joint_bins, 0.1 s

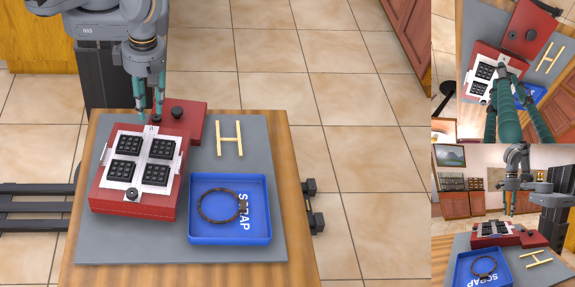R joints 52 -99 32 99 -16 57 154, 421 153 1027, 1 0 -100, -85 52 -1, 40. Torso joints 846. Base. Camera 1354 246 1895, -68 6 -73, 4 100 5

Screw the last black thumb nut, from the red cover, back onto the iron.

131 116 126 139 131 117 127 80 128 128 128 128
